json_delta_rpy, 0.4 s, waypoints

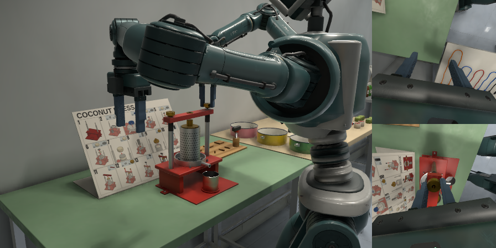R 382 -160 277, 0 0 -100, -100 2 0, 27. L 400 300 302, 0 0 -100, -94 35 0, 70. Base. Camera -38 929 485, 41 -88 -24, -91 -42 0

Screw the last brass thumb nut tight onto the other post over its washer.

{"right": {"position": {"x": 0.0, "y": 0.0, "z": 0.2}, "rotation": {"roll": -0.1, "pitch": 0.0, "yaw": 0.2}, "grip": 0.38}, "left": {"position": {"x": -0.1, "y": 0.0, "z": 0.0}, "rotation": {"roll": 0.2, "pitch": 0.1, "yaw": 0.8}}, "base": {"forward": -0.4, "left": 0.3, "turn_left": 0.0}}
